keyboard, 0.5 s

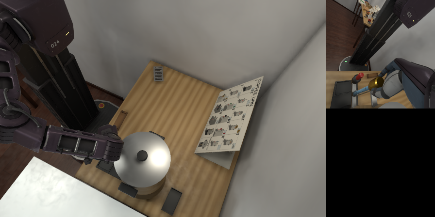R -166 820 290, 0 100 0, -39 0 92, 17, tips 13 16 105, 13 56 106, 6 36 62, -8 34 56, -17 33 50. Base. Camera 1152, 4 88 47, 100 -5 0

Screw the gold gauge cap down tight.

> d1 e48 x17 thumb 1 13 -3 index 2 -8 -3 middle 0 0 -3 ring 0 0 -3 little 0 0 -3
